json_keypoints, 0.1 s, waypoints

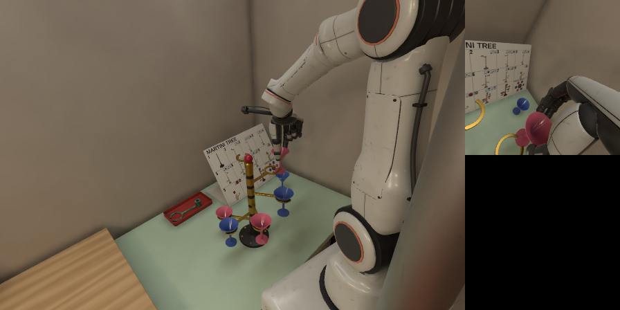R 550 -186 333, 1 -1 -100, 64 -77 2, 63, tips 21 22 177, 34 107 178, 9 107 178, -14 57 90, -30 56 81. Base. Camera -106 367 790, 78 -41 -48, -51 -86 -9
{"arm": {"points": [549.0, -185.1, 453.3, 523.8, -154.3, 332.7, 577.1, -218.4, 334.0], "thumb": [21.3, 22.4, 176.7], "index": [33.8, 107.0, 178.3], "middle": [8.6, 107.1, 178.3], "ring": [-13.9, 57.1, 90.2], "little": [-29.9, 56.0, 81.3]}, "base": [0.0, 0.0, 0.000]}

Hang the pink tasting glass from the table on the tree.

{"arm": {"points": [542.0, -157.7, 453.3, 517.8, -127.9, 332.7, 568.9, -190.0, 333.9], "thumb": [21.4, 23.3, 176.5], "index": [33.7, 106.0, 178.3], "middle": [8.7, 106.2, 178.2], "ring": [-14.1, 57.5, 91.2], "little": [-29.8, 55.9, 81.7]}, "base": [0.4, 0.1, 0.000]}
